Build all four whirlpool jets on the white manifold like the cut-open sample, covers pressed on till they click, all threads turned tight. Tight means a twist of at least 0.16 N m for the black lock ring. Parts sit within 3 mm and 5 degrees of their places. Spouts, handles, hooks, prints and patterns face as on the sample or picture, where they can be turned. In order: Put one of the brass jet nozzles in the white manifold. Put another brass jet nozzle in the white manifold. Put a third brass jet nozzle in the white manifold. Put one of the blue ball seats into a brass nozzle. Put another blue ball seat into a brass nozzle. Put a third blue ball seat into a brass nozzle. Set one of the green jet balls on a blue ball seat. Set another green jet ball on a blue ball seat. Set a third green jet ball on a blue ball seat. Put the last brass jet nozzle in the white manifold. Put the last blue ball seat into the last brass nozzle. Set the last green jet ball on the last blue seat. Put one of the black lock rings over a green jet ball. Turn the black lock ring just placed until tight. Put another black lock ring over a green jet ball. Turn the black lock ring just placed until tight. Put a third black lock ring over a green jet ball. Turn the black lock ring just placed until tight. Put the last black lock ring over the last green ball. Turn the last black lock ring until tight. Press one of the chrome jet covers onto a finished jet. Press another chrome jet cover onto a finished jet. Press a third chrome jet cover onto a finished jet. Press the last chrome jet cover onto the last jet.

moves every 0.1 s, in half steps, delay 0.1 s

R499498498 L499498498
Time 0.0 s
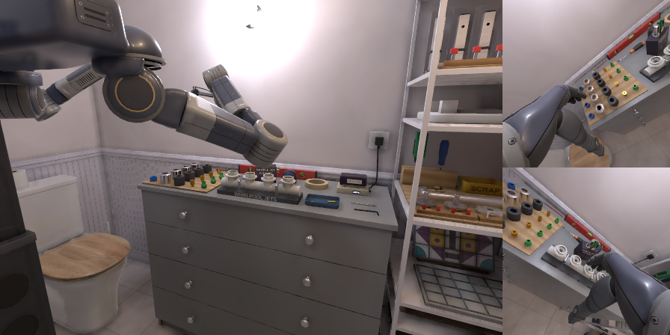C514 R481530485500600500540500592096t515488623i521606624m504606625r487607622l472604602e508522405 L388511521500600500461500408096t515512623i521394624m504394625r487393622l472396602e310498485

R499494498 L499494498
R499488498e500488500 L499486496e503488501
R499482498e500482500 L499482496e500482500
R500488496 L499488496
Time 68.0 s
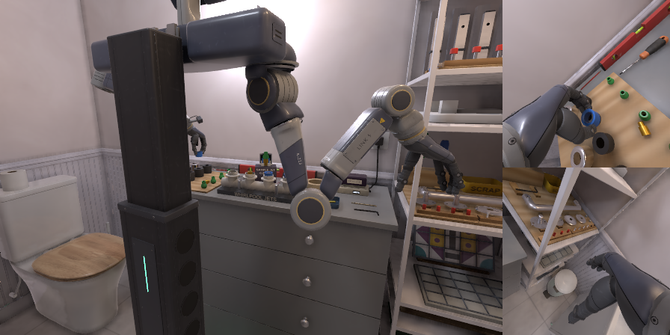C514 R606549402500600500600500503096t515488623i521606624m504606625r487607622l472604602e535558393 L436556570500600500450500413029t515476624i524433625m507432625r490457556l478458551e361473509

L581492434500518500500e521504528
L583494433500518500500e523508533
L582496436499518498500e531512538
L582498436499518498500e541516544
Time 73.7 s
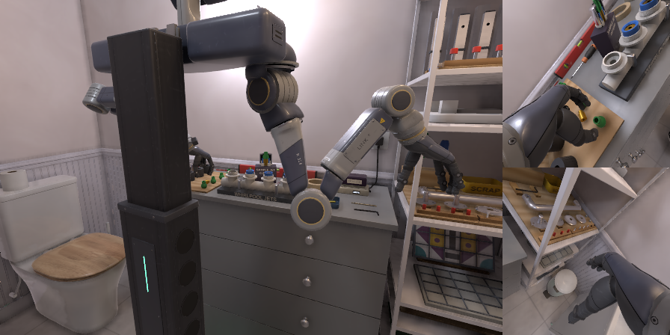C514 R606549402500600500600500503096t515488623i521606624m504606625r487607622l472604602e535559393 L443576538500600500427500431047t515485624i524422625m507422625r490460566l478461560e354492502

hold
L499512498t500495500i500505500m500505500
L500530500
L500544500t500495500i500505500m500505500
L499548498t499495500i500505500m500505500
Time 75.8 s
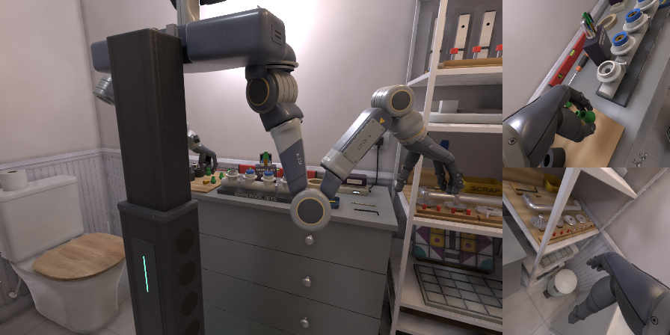C514 R606549402500600500600500503096t515488623i521606624m504606625r487607622l472604602e535559393 L453570539500600500417500445021t515473624i524436626m506436625r490460559l479461554e366477516

L593456498500518500500e563492558
L597464491500518500500
L598472486500518500500r499499499l500499499
L599476483502518499500
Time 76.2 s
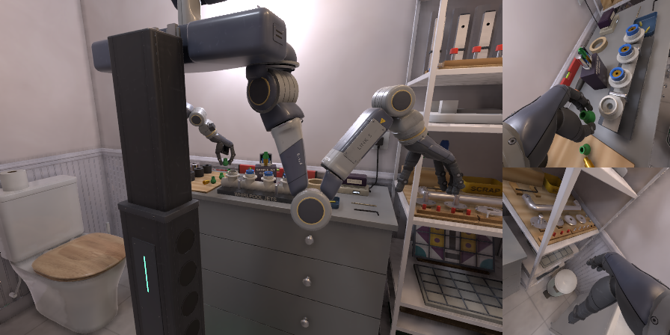C514 R606549402500600500600500503096t515488623i521606624m504606625r487607622l472604602e535559393 L474561538499600500409499457021t515473624i524436626m506436625r491459557l479460552e382476529

L600480476501518497500e590502544
L599484470499520498500r500499499l500499499
L597486466500520500500
L595490461502518499500e591512525
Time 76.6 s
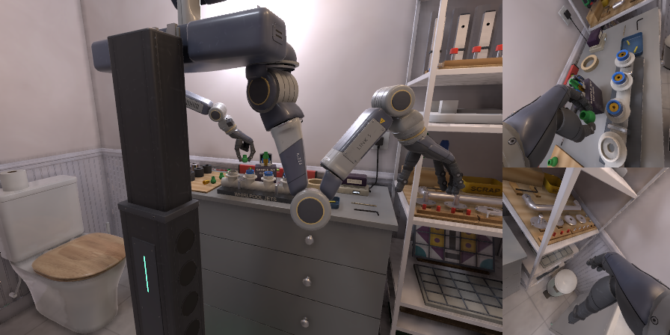C514 R606549402500600500600500503096t515488623i521606624m504606625r487607622l472604602e535558393 L494557534500600499405500469021t515472624i524436626m506436625r490458557l478459551e397476536

L591494454502518499500e592508518
L590496448499518498500e593510511
L587498442499518498500e592514505
L583502438502518499500e591518499
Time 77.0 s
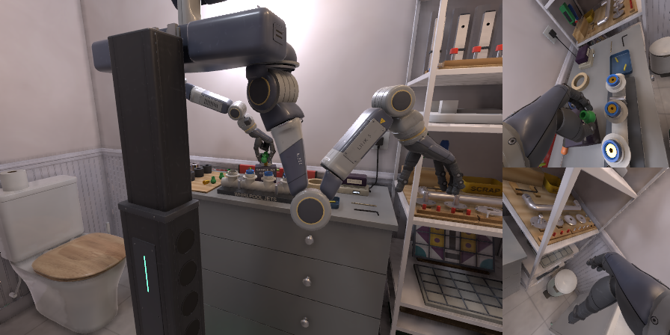C514 R606549402500600500600500503096t515488623i521606624m504606625r487607622l472604602e535559393 L516556524500600500401500483021t515472624i524436626m506436625r490458556l478458551e418478540

L575510440502518499500e584520493
L567516441499518498500e580526489
L551520454499518498500e562526489
L527520473501514497500
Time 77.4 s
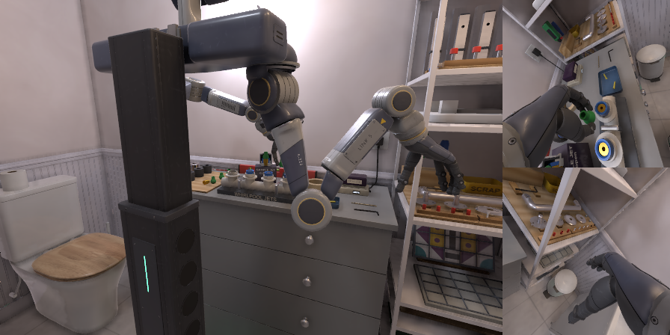C514 R607549402500600500600500503096t515488623i521606624m504606625r487607622l472604602e535558393 L535559509499600500400499499021t515472624i524436626m506436625r490458556l478458551e441484538

L509516487501508497500
L500504496500504500500
hold
L497498499
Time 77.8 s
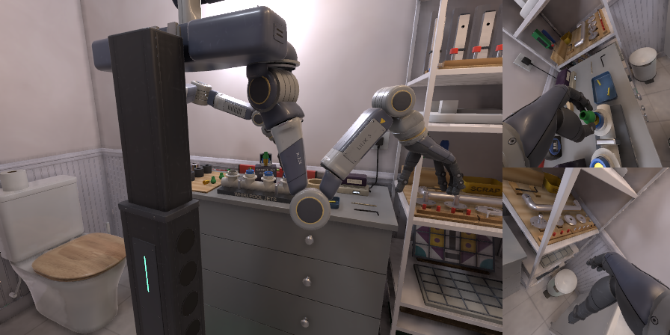C514 R606549402499600500600501503096t515488623i521606624m504606625r487607622l472604602e535558393 L538562507500600500400500505021t515472624i524436626m506436625r490458556l478458551e443486538

hold
L497504499
L497510499
L495512498
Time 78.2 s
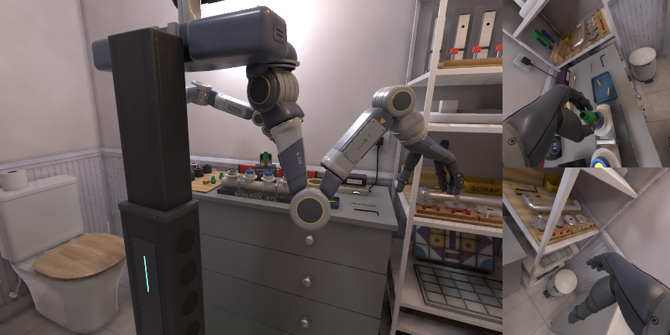C514 R606549402499600500600501503096t515488623i521606624m504606625r487607622l472604602e535558393 L538562507500600500400500505021t515472624i524436626m506436625r490458556l478458551e443486538

L495510498
L497506499
L497504499
L497502499
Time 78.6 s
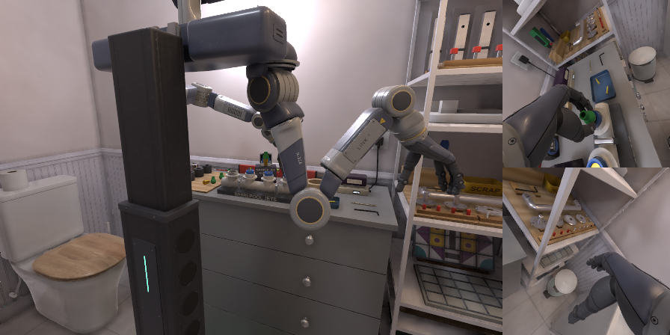C514 R606549402499600500600501503096t515488623i521606624m504606625r487607622l472604602e535558393 L537564507500600500400500505021t515472624i524436626m506436625r490458556l478458551e443488538

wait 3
L497500499t501494499i499504499m500503499
Lt500499500i500501500m500501500
L496500497t500501500i500498500m500498500
L496500497t500502500i500497500m500497500
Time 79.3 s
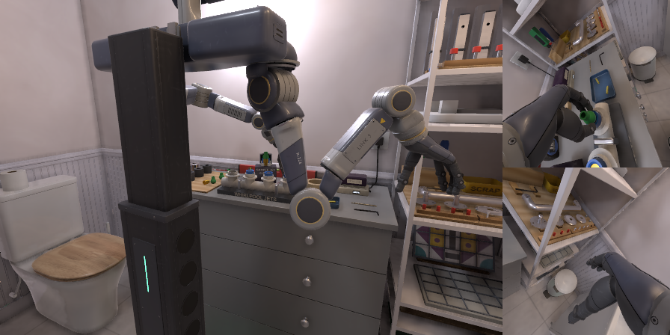C514 R606549402499600500600501503096t515488623i521606624m504606625r487607622l472604602e535558393 L537565507500600500400500505024t515474625i525435626m506435625r490458556l478458551e443488538

Lt500503500i500496500m500496500
L497498499t500507500i500491500m500492500r500501502l500501501
L497486499t500509500i500489500m500490500r500503503l501502505
L496472500500498500500m500492500r500501506l500501503
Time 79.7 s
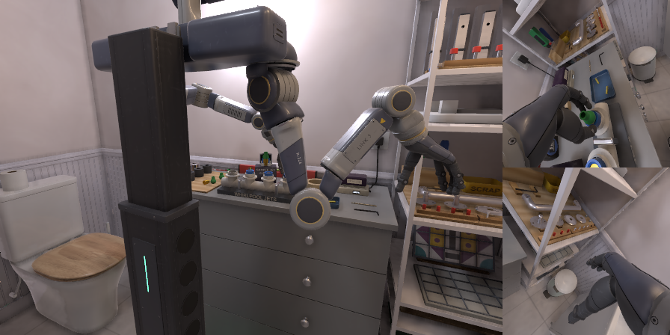C514 R606549402499600500600501503096t515488623i521606624m504606625r487607622l472604602e535558393 L537565507500600500400500505035t515479625i525428626m506428625r490459557l478459552e443488538

L490452503499486498500i499496500r500500504l501501505e493466499
L482438509500474500500r500500503l501501504e484448499
L459444521500468500500r500500502e465450502
L435458535500464500500r500500502l500500502
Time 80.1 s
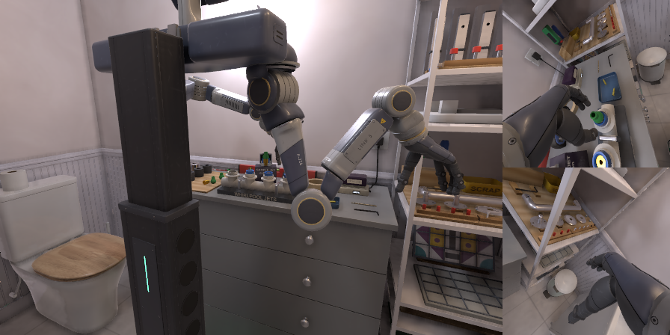C514 R607549402499600500600501503096t515488623i521606624m504606625r487607622l472604602e535559393 L533553509500600500401500488047t515484625i524422626m506422625r490460563l479461558e438478538

L416476547500462500500r500500502l500500502
L409492551500464500500r500500502e424482505
L407504552500464500500r500500502e422486501
L409512551500464500500e425496498
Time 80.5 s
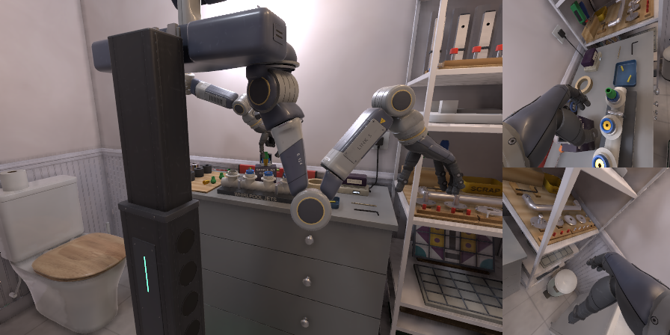C514 R606549402500600500600500503096t515488623i521606624m504606625r487607622l472604602e535558393 L514550521501600500408501461047t515484625i524422626m506422625r490460565l479461560e420473540

L411518550501464502500e424500496
L411520550501464502500e427506492
L411524550500464500500e425512489
L411528550500464500500e426514486
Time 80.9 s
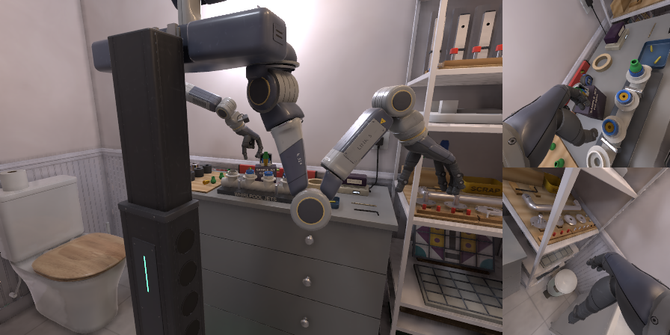C514 R606549402499600500600501503096t515488623i521606624m504606625r487607622l472604602e535558393 L494555532501600500423501437047t515484625i524422626m506422625r490460566l479461560e403475538

L411530550500464500500e435518482
L413530549499462503500e435518482
L414532548499462503500e443522480
L415534550500464500500e443522475
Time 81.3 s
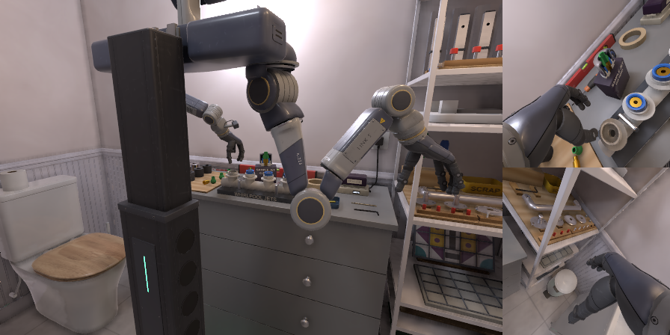C514 R606549402500600500600500503096t515488623i521606624m504606625r487607622l472604602e535558393 L477561542500600500441500419047t515484625i524422626m506422625r490460566l479461560e391478535

L414538548502464499500e446526473
L418540546501464502500e454530476
L425542542501464502500e463530481
L435540535500464500500e474532484
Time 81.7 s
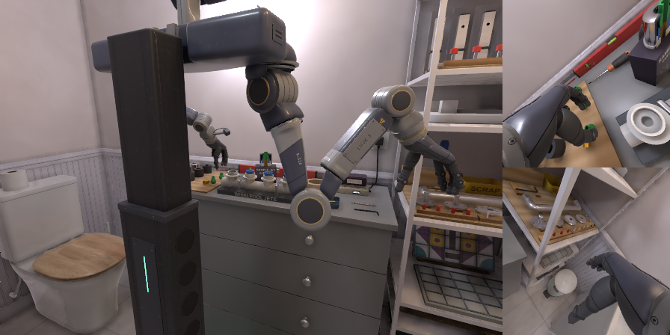C514 R606549402500600500600500503096t515488623i521606624m504606625r487607622l472604602e535559393 L457571554500600500469500405047t515484625i524422626m506422625r490460566l479461560e377486528

L455532523500470500500e487528493
L477522512501478502500e498526501
L491512505501488502500e506518504
hold
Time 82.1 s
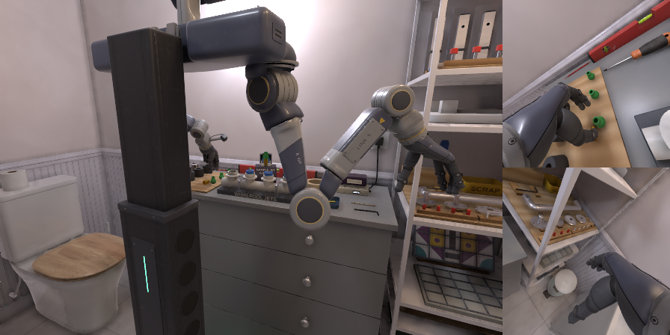C514 R606549402499600500600500503096t515488623i521606624m504606625r487607622l472604602e535559393 L451576558500600500486500401047t515484625i524422626m506422625r490460566l479461560e376491527

hold
hold
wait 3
L501498497
hold
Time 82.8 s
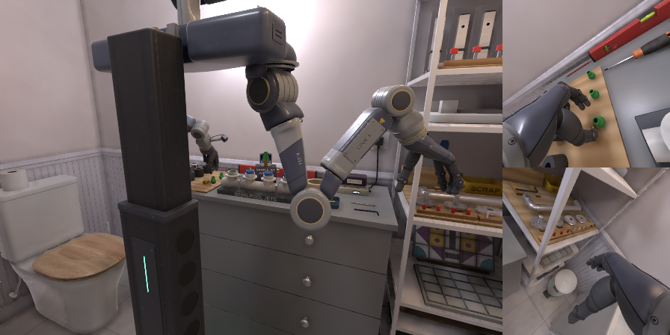C514 R606549402500600500600500503096t515488623i521606624m504606625r487607622l472604602e535558393 L451576558500600500486500401047t515484625i524422626m506422625r490460566l479461560e376491527

hold
hold
L497522499t500495500i500506500m500505500
L495542498
L496548500t500495500i500506500m500505501e505532502
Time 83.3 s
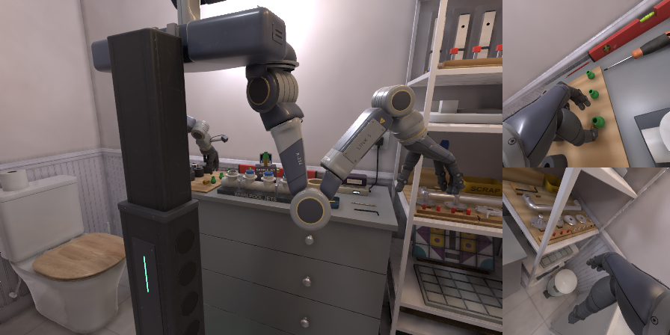C514 R606549402500600500600500503096t515488623i521606624m504606625r487607622l472604602e535558393 L451580557500600500486500401042t515482625i524425626m506425625r490460566l479461560e376495527

L496544500t500495500i500507500m500505501
L499534498t500495500i500507500m500505500
L499522498t500495500i500507500m500506500
L499512498t500495500i500507500m500506500
